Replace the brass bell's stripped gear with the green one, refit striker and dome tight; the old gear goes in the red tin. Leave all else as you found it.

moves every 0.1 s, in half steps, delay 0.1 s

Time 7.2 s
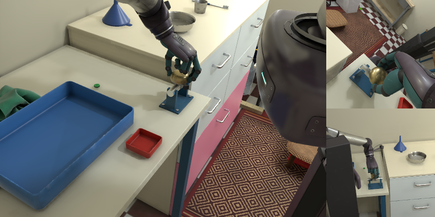C536 R519619456499600500600501491048t515514624i524576625m506578625r490540559l479540553e478527375

R501498496501370499500t499526494i498488498m501485496r500501498
R501500496500378500500t500525495m501486497
R503500494500394500500t499524495i498489498r499501499l500501499
R506500494501414499500r499501499
R510502493501428499500m499486497r500502499l500501499
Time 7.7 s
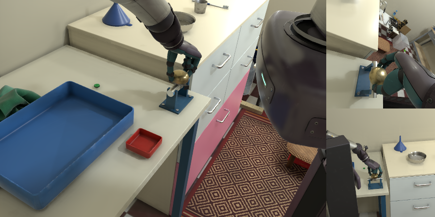C536 R519619456500600499564501577048t514514624i524576625m507578625r490542556l478541551e477510372

R508500494501436499500t500524496e590332702
R507498496500434500500e614364703
R504498499499422501500t497527494i498488498
R503498497499410504500t495528494
R503498497499400504500t495530493i498487498m500487496
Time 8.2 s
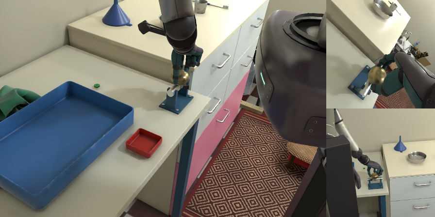C536 R519619456503600500514500599048t518513624i525576625m506577625r490543556l478542551e497484410

R503498497499392504500m500486496
R503498497499386504500
R504498499497380503500t497529494
R504498499497376503500t497528494i498488498
R506498500497374503500t498527494i498489498m500486496e579506554
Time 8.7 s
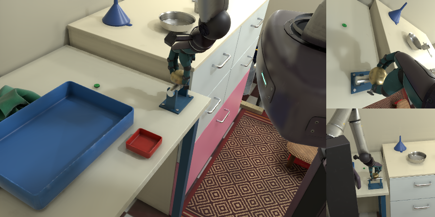C536 R519619456502600501442500582048t514513624i525575625m506577625r490543556l478542551e520482430

R507498501497374503500t498524495i498490498m500488497e550516535
R507498501499372501500t499523496i498491499
R507498501497368500500m500489497
R507498501499364499500t499524496
R507500504499362499500
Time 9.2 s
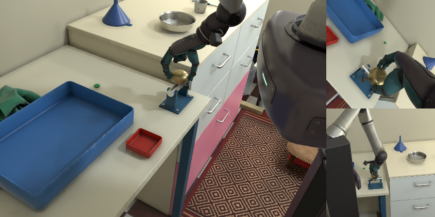C536 R519619455500600501400500499048t514513624i524575626m506577625r490543556l478542551e525487435

R507500504499362499500
R504500504499362499500t500525495i498490498m500488497
R504500504500362497500
R503500503501362499500t500526495i498489498m500486497e431550465
R501498504501362499500t500529494i498487498m500485496
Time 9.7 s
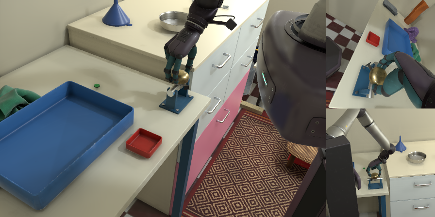C536 R519619455499600500458500409048t514514624i524576625m506578625r490543556l478542551e514497431

R500498503501362499500
R500500503501362499500
R499500501501362499500t500528494e413526417
R499500501501360499500e398536387
R497500500501360499500t500527495i499488498e391544358
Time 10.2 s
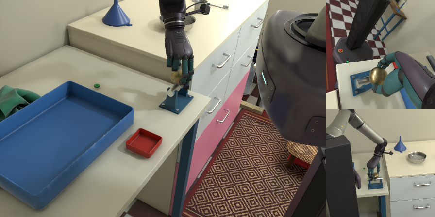C536 R520619456499600500555500417048t514514624i524576626m507578625r490543556l478542551e497504416

R499500499501360499500e399546343
R499500499503362500500t500526495i498489498m500486497e416538338
R499500499501362501500t500525495m500487497e434536342
R499498499503360500500t500524495
R500500497503360500500t500525495e470496383
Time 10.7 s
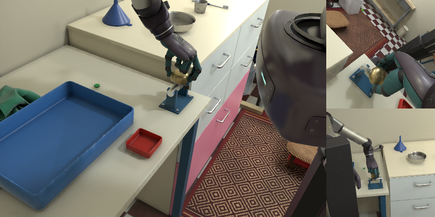C536 R520619456499600499600501494048t515513624i524576626m507577625r490543556l478542551e480511385

R500500497503360500500t500527495i498488498m499486497
R501500496501364499500t500528494m499486496
R504500496501368499500
R504500496500382500500t499528494e554392619
R504500496501400501500i499487498e571400641
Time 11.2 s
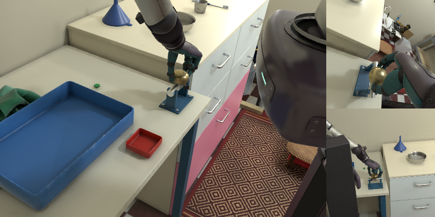C536 R519619456501600499551501586048t517514624i524576626m506577625r490543556l478542551e481497385

R503498497501430501500e570428623
R503498497501462501500
R503498497500484503500
Rt497527494
hold
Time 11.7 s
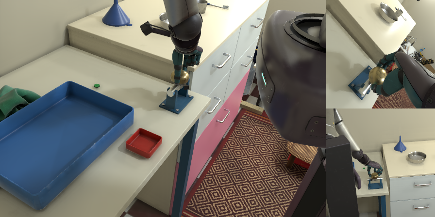C536 R519619456501600500522500598048t516514624i525576626m506578625r490543556l478542551e490488400

hold
R506498497t498520497i498491499m500489498
R506496497t500507500i499497500m500496500
R506494497t500499500i500501500m500501500
R506492497500506500500t500497500i500503500m500503500
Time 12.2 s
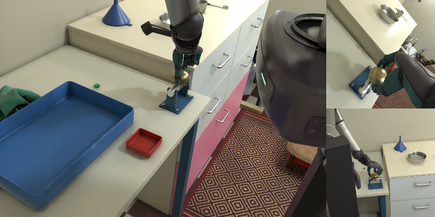C536 R519618456500600500521500598050t516513625i525578626m506579626r490543556l478542551e491487401

R507492499500526500500t500495499i500504499m500504499
R506494500500548500500t499492499i499509499m500508499r500498504l500498504
R503498500500574500500t500495500m500505500l500499503
R497500500501592501500t500499500i499504500r500498507l501498506e423630333
R492498500501606501500r500500504l501500503
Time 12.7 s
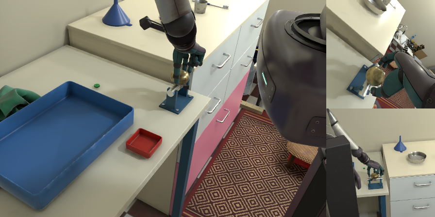C536 R520618456500600499562501578065t515506624i524587625m506586625r490541562l478540556e481498382

R492496500503618500500r500500504l500500503
R496496501503628500500l500500502
R500498500501634499500r500500502
R501498501500638500500
R504498501499640499500r500499501l500500501
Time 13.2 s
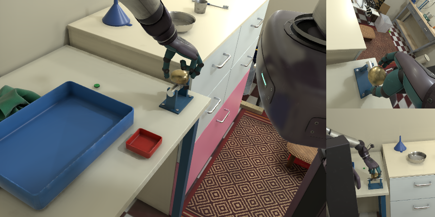C536 R519618455499600500600501505064t515507624i524587625m506586625r490541565l478540558e478521376

R504498501499640499500r500499501e537502636
R506498503499640499500
R504498501499640501500l501499501
R504498501499640501500
R503498500499640501500
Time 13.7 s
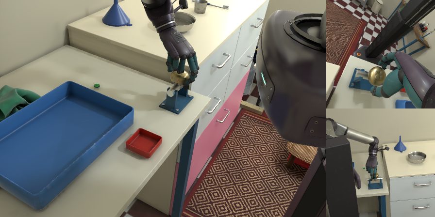C536 R519618455500600501547501412064t515507624i524587625m506586625r490540566l479539560e487520403

R503498500499640501500
R503498500499642501500
R503498500499642501500
R503498500499642501500
R503498500500640500500
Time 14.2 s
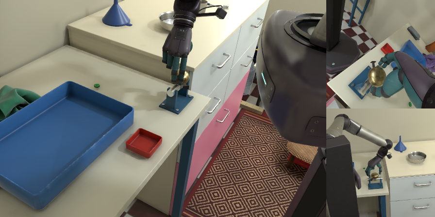C536 R519618456500600500457500410064t515507624i524587625m506586625r490540566l479539560e498514419

R503498500501640501500
R503498500501640501500
R504498499501640501500
R503498497500640500500
R503498497500640500500
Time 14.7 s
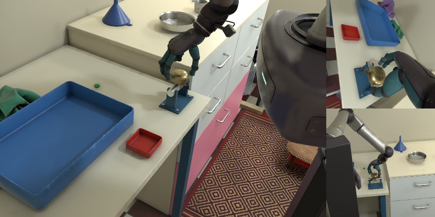C536 R519618456500600500400500502064t515507624i524587625m506586625r490540566l479539560e502502422

R503498497500638500500e491446475
R504498499500638500500
R504498496501638499500
R504498496501638499500e456462431
R504498496501638499500
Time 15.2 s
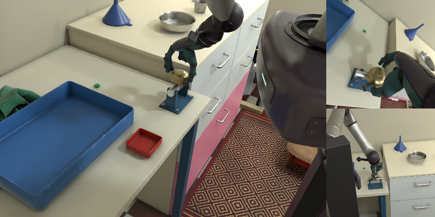C536 R519617456500600500450500587064t515507624i524587625m506586625r490540566l479539560e498491414

R504500496501640499500
R503500497501640499500
R501500493500640500500
R499500493500638500500
R493500493500638500500e429602347
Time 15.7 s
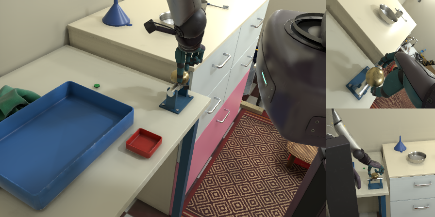C536 R521617456500600500541500591064t515507624i524587625m506586625r490540566l479539560e484492390

R489500494500638500500
R490496499501638499500
R496496501500638497500
R497498503500638497500
R500498503499638499500
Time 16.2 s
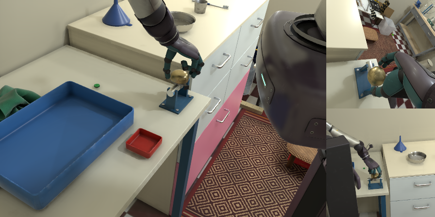C536 R519618455499600501600501501064t515507624i524587625m506586625r490540566l479539560e478512381

R501498501499638499500
R501498501497638500500
R503498503497628500500
R503498503497608500500
R503496503497578500500
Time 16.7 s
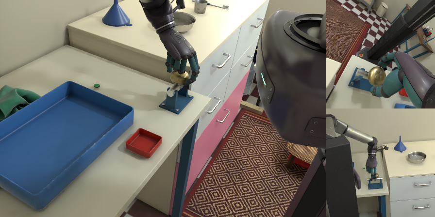C536 R519618456500600501566501424064t515507624i524587625m506586625r490540566l479539560e487515403

R501498501499544501500
R500498500499520501500
R501498499
hold
hold
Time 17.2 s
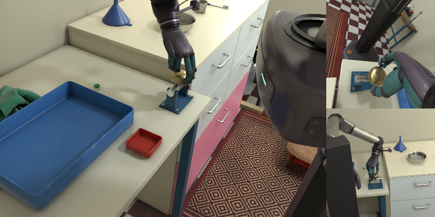C536 R519617456500600500549500413064t515507624i524587625m506586625r490540566l479539560e490514409

R501502499t500505500i500496500m500496500
R501506499t500502500m500495500
Rt500508500m500497499l500500499
R501504499t500505500i500495500m500496500l500501500
R501500499500496500500t500505500i500495500m500495500
R501500499500488500500t500499500i500495500
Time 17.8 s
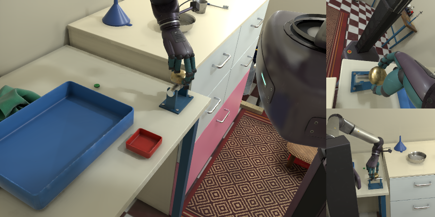C536 R519618456500600500550500413052t515513624i524580625m506580625r490540566l479539560e490515409

R501500499500470500500t500502500i500499500m500499500
R501500499500448500500t500510499i500496500m500497499r500500499l500500498e470518445
R503500500503416500500t500519498i499493499m500493498r500500497
R501498499503388500500t501521497i499490499m500491498l500500497
R501498499500370500500r500500497e452500379
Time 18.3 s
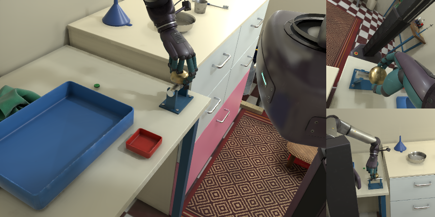C536 R519619456499600500582501443049t515515624i523579625m506579625r491540563l479540558e484517397

R501498499500362500500t501521496i499489498m500490498r500500497l501501498
R503498500500362497500l501501498
R501498499501362499500i499490499r500500497l500501498
R501498499501364499500
R504498499501366499500r499500497l500500498
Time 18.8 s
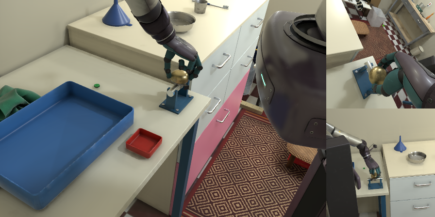C536 R519619456499600499595501531048t515515624i524578625m505579625r491540560l479541555e478511376

R506500500501366499500
R507500499501368499500r500501498l500501498
R506498500503366500500e580392664
R503498500501364501500
R500498500500362503500t496522496m500493499r499502499l500500499
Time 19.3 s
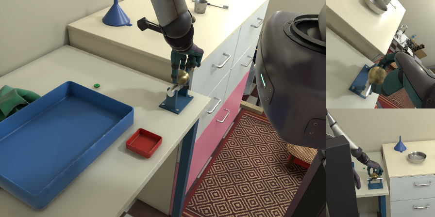C536 R520619456502600499526500597048t519514624i524577625m506577625r490541557l478542552e489490398

R499498499499362504500e589490631
R501498499499362504500
R501500499497362506500e567522589
R504500499499362504500
R504498499497362503500
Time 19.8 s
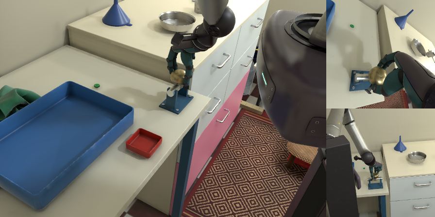C536 R519619456501600501423501564048t515514624i524577625m506578625r490542556l478542551e504491420

R506498500497362503500
R506500500499362501500e510552527
R504500501499362501500
R504500501497362500500
R504500501499362499500
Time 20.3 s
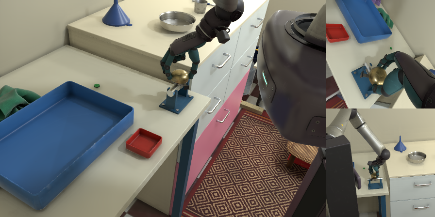C536 R519618455500600501403500477048t515514624i524578625m506578625r490542556l478542551e506501426

R504500501499362499500
R504500501499362499500
R503498503499362499500
R501498501499362499500
R501500501500362500500
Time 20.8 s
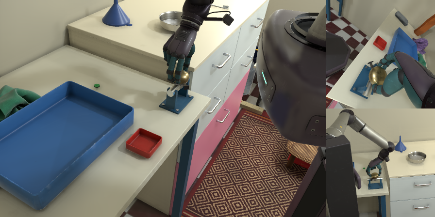C536 R519618456500600500469500405048t514514624i524578625m506578625r490542556l478542551e499510420

R501500501500360500500
R500500500501360499500t502522497m501491498r500501500
R500500500501360499500
R500500500501362499500
R501500501501362499500
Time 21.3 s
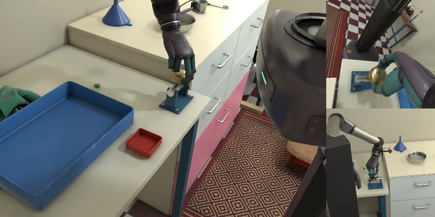C536 R519618456499600500573501431048t515514624i524578625m506578625r490543556l478542551e487514403

R501500501501360499500
R500500500501360499500
R501500499501360499500
R501500499501360499500e479476405
R501500499501360499500
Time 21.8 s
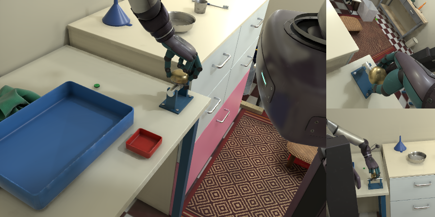C536 R519618456499600499599501517048t516514625i524578625m506578625r490543556l478542551e478510380

R503500500503364500500
R503500500503370500500
R503500500503384500500e554398616
R503500500503404500500e570412634
R501500499504432501500t498521496
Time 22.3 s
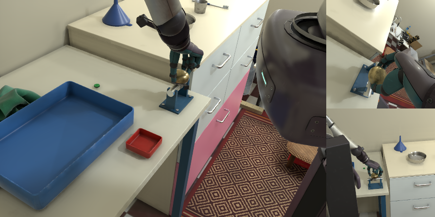C536 R519618456501600498537501593048t517515625i524578625m506578625r490543556l478542551e485492392

hold
hold
hold
hold
Rt499520496m500491498
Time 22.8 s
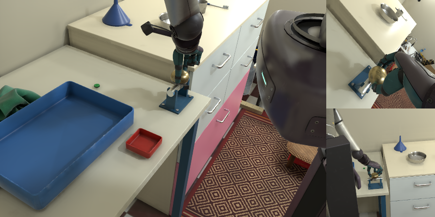C536 R519618455501600500522500598048t516515624i524579626m506579625r490543556l478542551e490488399

Rt499509499i499495499m500496499
R503498500t500499500i500501500m500500501e510494513
Rt500497500i500502500m500502500e511492514
Rt500496500i500504500m500504500
Rt499492500i500507500m500507499r500499502l500499502
Rt499494500i500505500m500505500r500498504l501498503
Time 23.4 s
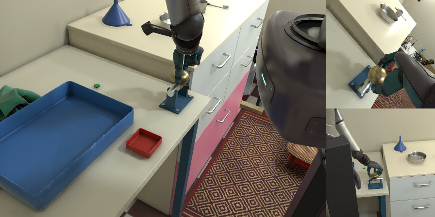C536 R519618455501600500522500597056t516512624i524583625m506583625r490543556l478542551e491487401

Rr500498507l501498506
Rl500500504
R501496501t500501500l500500503
R501494501t500501500r500500502l500500502
R503494500500514500500r500500502
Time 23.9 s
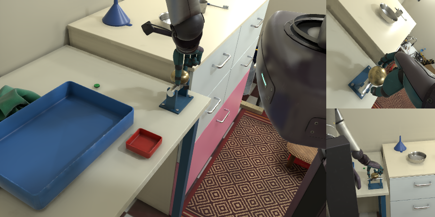C536 R519618456500600500522500597064t515507624i524587626m506587625r490541564l478540558e491487401

R504496499500536500500
R504498499500564500500r500500501l501500501
R501500499499586501500e418618336
R493498499500600503500l501499501e430648332
R492496500501612501500e459648380
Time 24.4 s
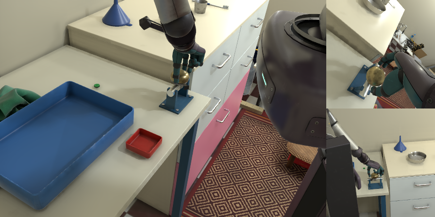C536 R520618456499600499564501577064t515507624i524587626m506587625r490541566l479539559e479502378

R496494501501622499500
R501496501500632497500
R503498500500636497500
R504498501500640497500
R504498501499640499500
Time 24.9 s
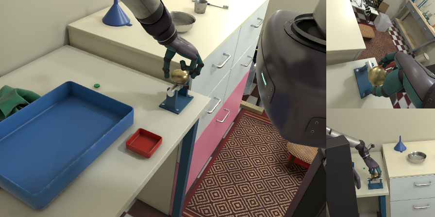C536 R519618456499600501600501503064t515507624i524587626m506587625r490541566l479539560e478521379

R504498501497640500500e544494640
R506498500497640500500
R504496501497640500500
R503496500499640501500
R503498500499640501500
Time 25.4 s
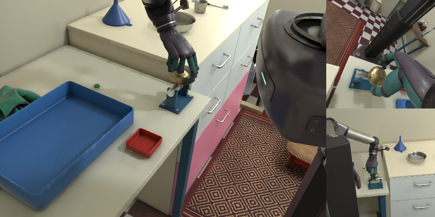C536 R519618456500600501554500416064t515507624i524587626m506587625r490541566l479539560e488519406

R503498500499640501500
R503498500499640501500
R503496500500640503500
R503498500500642503500
R504498499501642501500
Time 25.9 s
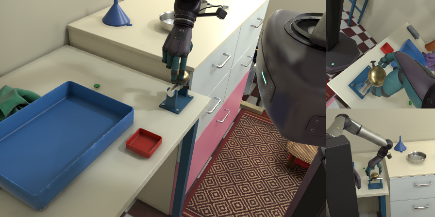C536 R519618456500600500455501410064t515507624i524587626m506587625r490541566l479539560e499512420

R503498497500640500500
R503498497500640500500
R501498499499640501500
R504498499501640501500e500446489
R504498499501638501500
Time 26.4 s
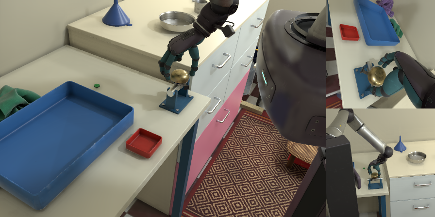C536 R519618456500600500400500504064t515507624i524587626m506587625r490541566l479539560e502500422

R504498496500638500500
R504498496500638500500e473450453
R504498496501638499500
R504498496501638499500
R504498496501638499500e442474403
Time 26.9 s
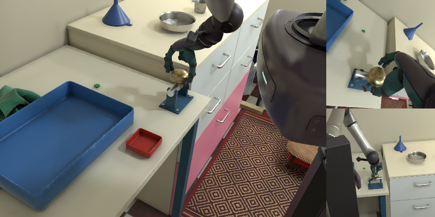C536 R519617457500600500443500582064t515507624i524587626m506587625r490541566l479539560e497490413

R504498496501638499500
R503500494499640499500
R500500494500640500500
R496500493499640501500e422590340
R490500493500638500500e440612370
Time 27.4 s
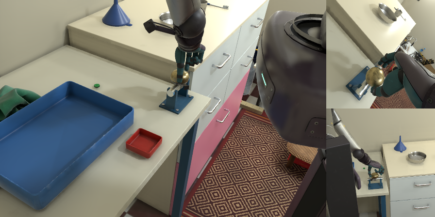C536 R521618456500600500543500590064t515507624i524587626m506587625r490541566l479539560e482495386

R489498497500636500500e464608422
R493498499500638497500e487592487
R497498500500638497500
R499498501500638497500
R500496503499638499500
